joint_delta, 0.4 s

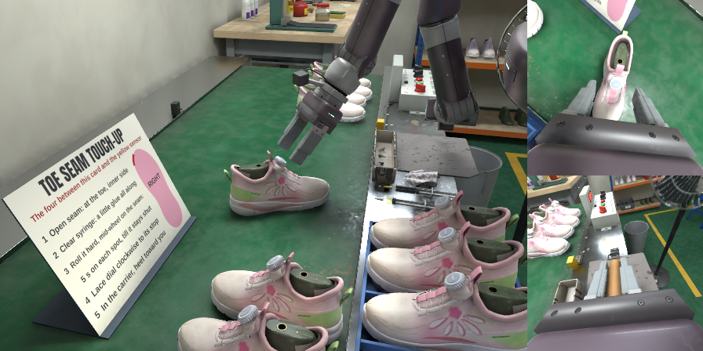R joints -23 49 73 79 93 -63 -157, 251 -325 112, 15 -90 -41, -99 -17 2, 22. L joints -33 50 44 62 -73 36 -40, 513 48 117, 44 38 -81, 66 -75 1, 66. Torso joints 855. Base. Camera 197 871 512, 37 -81 -46, -91 -42 0

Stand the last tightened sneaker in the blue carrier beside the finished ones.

R499500500500501499500490 L568556401533640399299519 B500500500
